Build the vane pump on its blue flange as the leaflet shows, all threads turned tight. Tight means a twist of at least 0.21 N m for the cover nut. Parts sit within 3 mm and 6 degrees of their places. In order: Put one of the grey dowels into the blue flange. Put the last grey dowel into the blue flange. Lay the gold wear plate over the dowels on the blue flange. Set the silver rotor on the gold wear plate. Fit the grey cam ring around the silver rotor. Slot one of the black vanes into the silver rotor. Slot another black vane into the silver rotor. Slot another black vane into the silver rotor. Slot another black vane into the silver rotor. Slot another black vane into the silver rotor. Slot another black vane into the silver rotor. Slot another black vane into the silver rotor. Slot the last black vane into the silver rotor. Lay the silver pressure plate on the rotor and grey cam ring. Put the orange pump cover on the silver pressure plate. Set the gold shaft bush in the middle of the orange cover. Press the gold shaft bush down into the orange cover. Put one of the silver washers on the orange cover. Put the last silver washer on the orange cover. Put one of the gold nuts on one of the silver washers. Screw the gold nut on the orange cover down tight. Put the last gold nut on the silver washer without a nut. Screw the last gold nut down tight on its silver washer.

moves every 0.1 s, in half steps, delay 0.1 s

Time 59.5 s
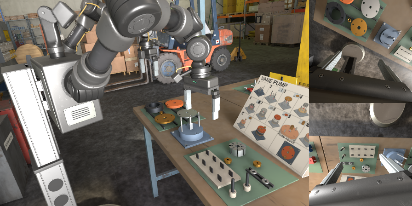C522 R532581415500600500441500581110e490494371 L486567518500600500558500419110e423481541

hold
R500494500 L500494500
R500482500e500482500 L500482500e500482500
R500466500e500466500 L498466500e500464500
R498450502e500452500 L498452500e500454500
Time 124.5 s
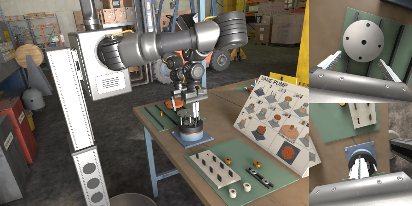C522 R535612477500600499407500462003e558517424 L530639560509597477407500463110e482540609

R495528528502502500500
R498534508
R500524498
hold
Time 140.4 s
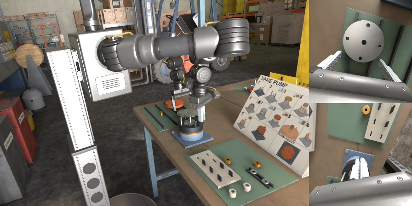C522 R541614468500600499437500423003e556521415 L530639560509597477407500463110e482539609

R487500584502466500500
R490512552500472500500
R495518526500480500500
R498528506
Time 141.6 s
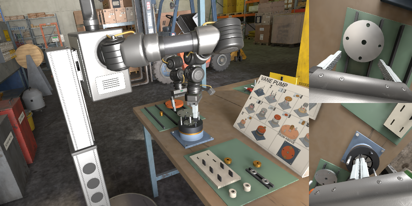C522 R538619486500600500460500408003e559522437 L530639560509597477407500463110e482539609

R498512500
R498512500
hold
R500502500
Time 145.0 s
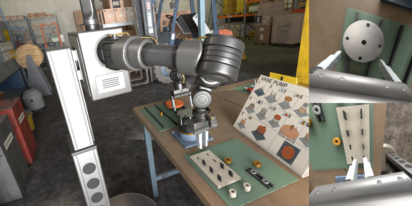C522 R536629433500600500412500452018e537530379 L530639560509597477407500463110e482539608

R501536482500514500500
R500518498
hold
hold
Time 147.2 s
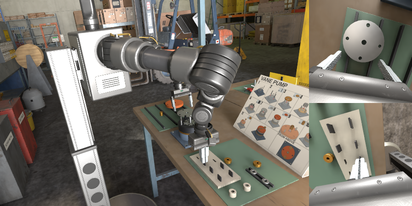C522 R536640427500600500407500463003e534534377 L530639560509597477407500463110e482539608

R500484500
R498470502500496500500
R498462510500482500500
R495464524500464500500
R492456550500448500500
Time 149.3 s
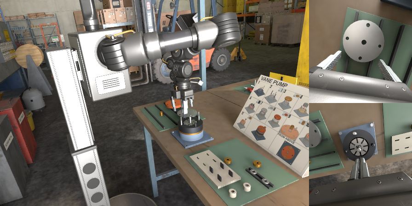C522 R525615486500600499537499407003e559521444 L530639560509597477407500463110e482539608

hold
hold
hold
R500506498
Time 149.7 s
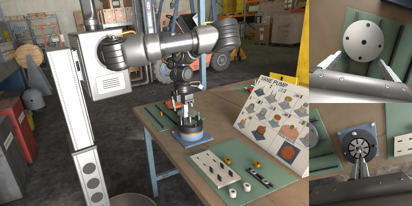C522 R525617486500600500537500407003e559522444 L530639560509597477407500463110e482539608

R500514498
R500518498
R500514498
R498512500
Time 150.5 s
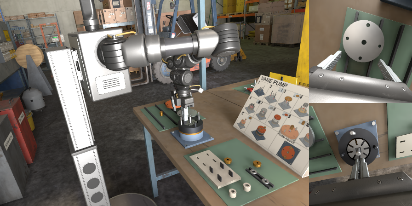C522 R525621486500600500537500407003e559526444 L530639560509597477407500463110e482539608

R500508500e500500500
R500518500
R500524500
R500524500
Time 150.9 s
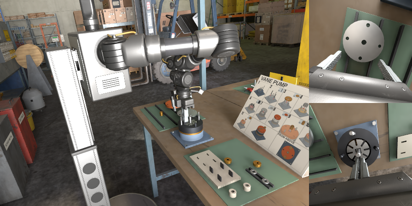C522 R525624486500600500537499407003e559527444 L530639560509597477407500463110e482539608

R500516500
R500506500500500500511
hold
hold
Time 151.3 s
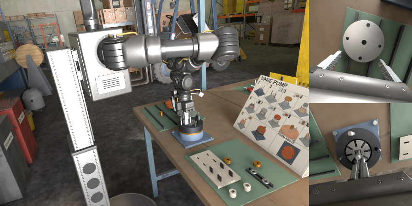C522 R525626486500600500537500407003e559530445 L530639560509597477407500463110e482539608

hold
hold
hold
R496484500
R496464500
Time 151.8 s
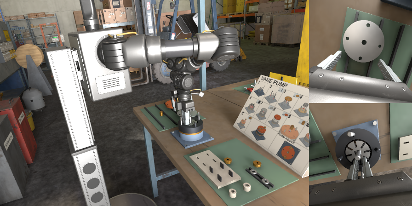C522 R526626486501600500537499407013e559530445 L530639560509597477407500463110e482539608

R498436500
R500422498500502500500
R502434496500512500500
R505462486500524502500
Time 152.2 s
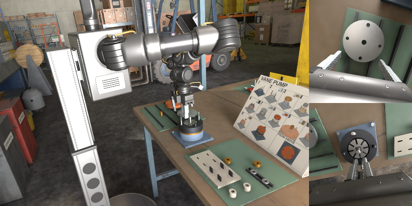C522 R525615486501600500537500407014e559521443 L530639560509597477407500463110e482539608

R516490463500542502500e498484448
R527506435500556500504
R536520411500562500500
R538528401500560500500
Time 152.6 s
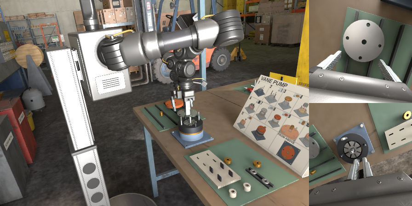C522 R528611479500600500511500401014e558516433 L530639560509597477407500463110e482539608

R542532398500558500500
R540534400500556500500
R540536400500554500500
R540538400500552500500e446522388
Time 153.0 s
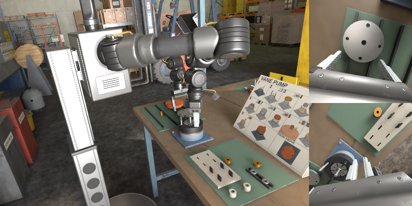C522 R536617459500600500470500405018e553522407 L530639560509597477407500463110e482539608

R540538402498552498500
R542540402498554498500
R540542402500558500500
R538544405500560500500
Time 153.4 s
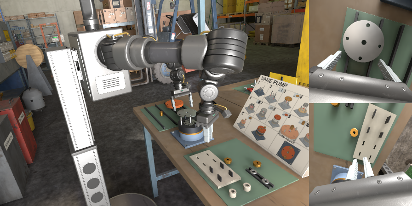C522 R545625438500600500437500423018e542527385 L530639560509597477407500463110e482539608

R533542419500558498500
R525538437500554498500
R515530465500540500500
R507520486500524500500
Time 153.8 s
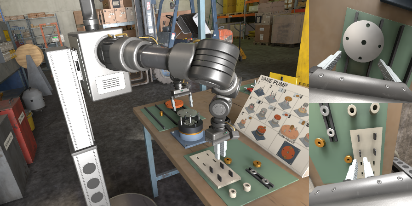C522 R552635420500600500409500458018e532531374 L530639560509597477407500463110e482539608

R502510498
hold
R498500500498500500500
hold
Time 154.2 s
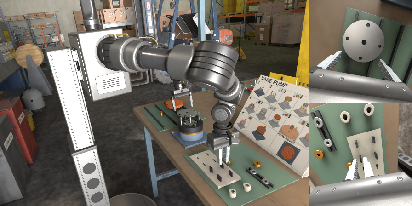C522 R552637419500600500407500464018e532532374 L530639560509597477407500463110e482539608

R500500502500500500500
hold
R500500500
R498504500500498500500
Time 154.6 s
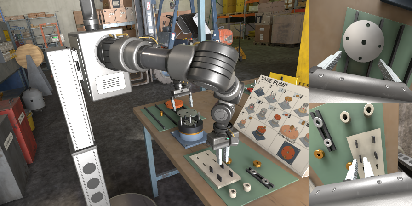C522 R552637420500600500407500464018e532532374 L530639560509597477407500463110e482539608

R498510500500496500500
R500514502
R500514502
R500510502
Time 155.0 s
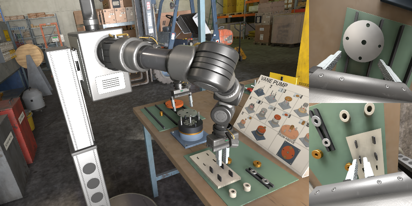C522 R552639420500600500407500463018e533532375 L530639560509597477407500463110e482539608

R500504500
hold
hold
R500500500500500500482
hold
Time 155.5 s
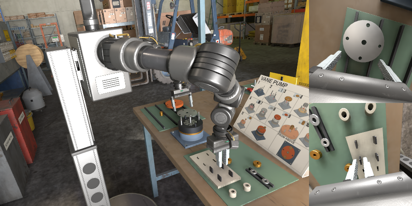C522 R552640420500600500407500463018e533533375 L530639560509597477407500463110e482539608

hold
hold
hold
hold
R498482500
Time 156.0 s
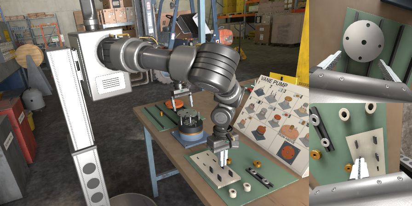C522 R552640420500600500407500463003e533533375 L530639560509597477407500463110e482539608

R498466504500496500500
R495448518500476500500
R492438540500456500500
R487434568500444500500
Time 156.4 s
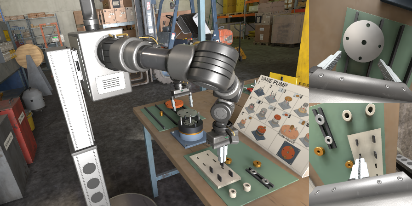C522 R552634421500600500410500457003e532531374 L530639560509597477407500463110e482539608

R482438591500438500500
R480446603498440500500
R480450609498442500500
R478454609500446500500e562470599
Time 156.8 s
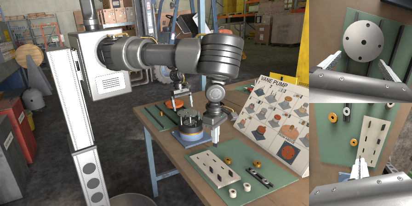C522 R549622437501600500434500425003e540527383 L530639560509597477407500463110e482539608

R476458609500446502500e558470606
R476462609500446502500e551468616
R476464611500446502500e545454622
R477466615502444500500e535450625
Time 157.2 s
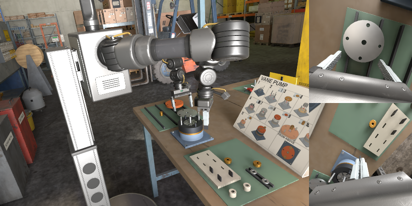C522 R544613459500600499467499406003e552521405 L530639560509597477407500463110e482539609

R477470613500442500500e525460627
R478478607500436500500e517476615
R480484595500436500500e510484600
R487498564502448500500e503496568
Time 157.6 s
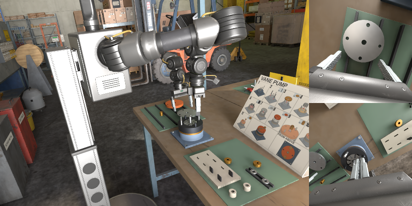C522 R540607482500600499509499400003e558513431 L530639560509597477407500463110e482539609

R493512534502462500500
R498524510502478500500
R500532502
R500524498500500500500
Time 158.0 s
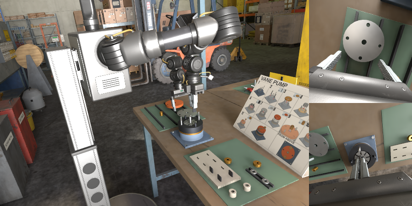C522 R538609491500600500537500407003e558514441 L530639560509597477407500463110e482539608

hold
hold
hold
hold
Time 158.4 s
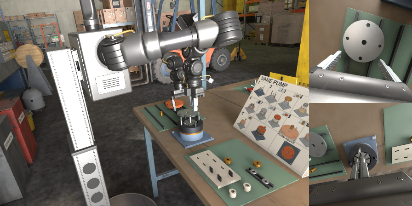C522 R538612491500600500537500407003e559516441 L530639560509597477407500463110e482539608

R500514500
R500530500
R500540500
R500536500
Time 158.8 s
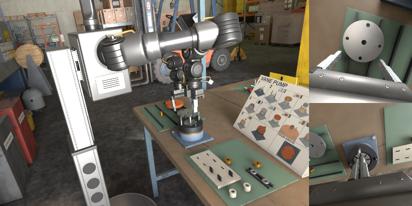C522 R538616491500600500537500407003e559520442 L530639560509597477407500463110e482539608

R500530500
R500520500
R500510500
hold
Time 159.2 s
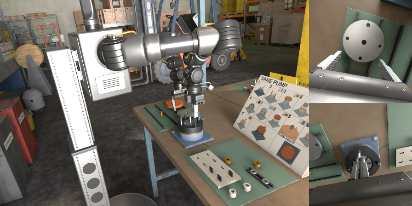C522 R538621491500600500537500407003e559524442 L530639560509597477407500463110e482539608

hold
R498510500
R500518500
R500524500
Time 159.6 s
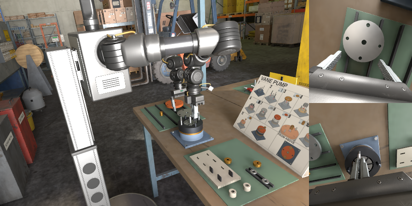C522 R538623491500600500537500407003e559524442 L530639560509597477407500463110e482539608

R500522500
R500514500
R498504500500500500511
R498500500
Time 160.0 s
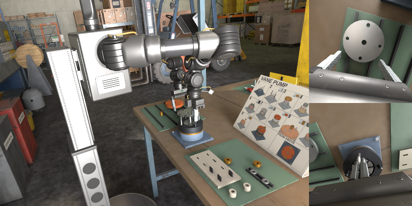C522 R538626491500600500537500407003e559528443 L530639560509597477407500463110e482539608

hold
hold
hold
hold
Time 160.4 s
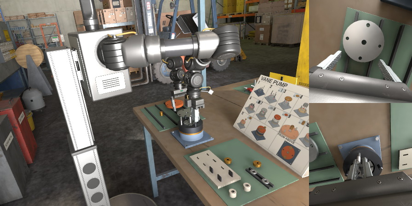C522 R538626491500600500537500407014e559528443 L530639560509597477407500463110e482539608

R500482500
R500462500
R500436502e498446496
R500422498500502500500e494434494
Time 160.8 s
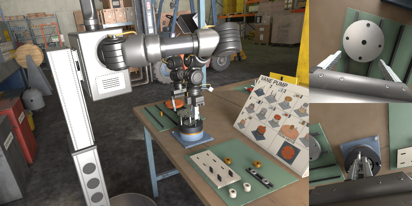C522 R538621491500600500537500407014e559525442 L530639560509597477407500463110e482539608

R500434492500512500500
R501462480500526500500
R502492450500544500500
R503510420500558500504
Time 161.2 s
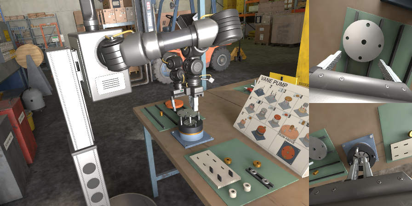C522 R538610489501600500525500403014e559515439 L530639560509597477407500463110e482539609

R504522396500562502500
R502528388500560502500
R503532386500556500500e473522383
R502534388500554500500e463526382
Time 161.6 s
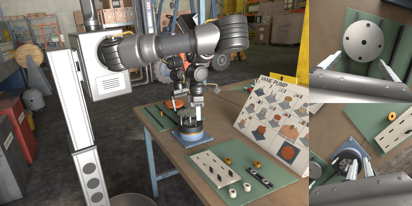C522 R539615468500600500483500401018e557519419 L530639560509597477407500463110e482539609

R504536388500552500500e453526380
R504538388498550500500e445532382
R504538388498550500500e436528389
R504538390500552500500e426524393
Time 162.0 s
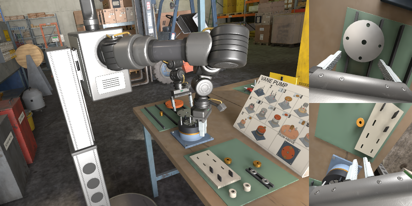C522 R540622445500600500449500414018e547525394 L530639560509597477407500463110e482539608

R502540392500556500500e420526399
R502542396500558498500e418526409
R502542406498558500500e431522431
R503538424500556500500
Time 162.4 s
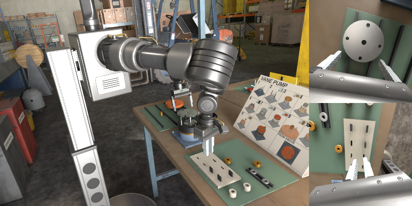C522 R540631423500600500420500441018e531530374 L530639560509597477407500463110e482539609

R504530454500542500500
R501522482500524498500
R500512498
R500504502498502500500
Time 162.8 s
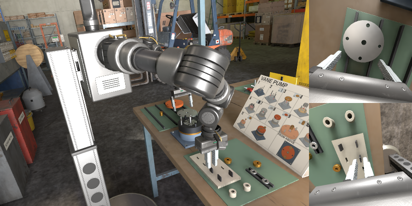C522 R541637415500600500407501463018e524533367 L530639560509597477407500463110e482539609

hold
R500500500500500500500
R500500500
hold
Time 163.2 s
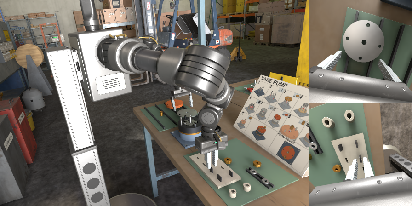C522 R541637415500600500407500464018e525533367 L530639560509597477407500463110e482539609

R498502500
R500508502
R500512500500498500500
R500514500
